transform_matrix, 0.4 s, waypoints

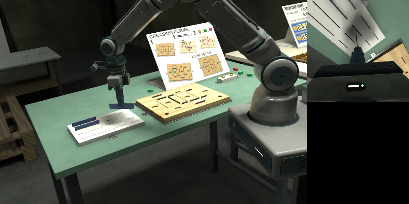R 564 -220 87, 0 0 -100, -29 -96 0, 1. Base. Camera 554 857 517, -10 -92 -38, -98 15 -10
matrix: 0.957 -0.290 0.001 0.564 -0.290 -0.957 0.000 -0.220 0.001 0.000 -1.000 0.087; gripper: 0.001
base: 0.000 0.000 0.000

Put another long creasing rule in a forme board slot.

matrix: 0.704 -0.710 -0.002 0.460 -0.710 -0.704 -0.002 -0.267 0.001 0.003 -1.000 0.084; gripper: 0.000
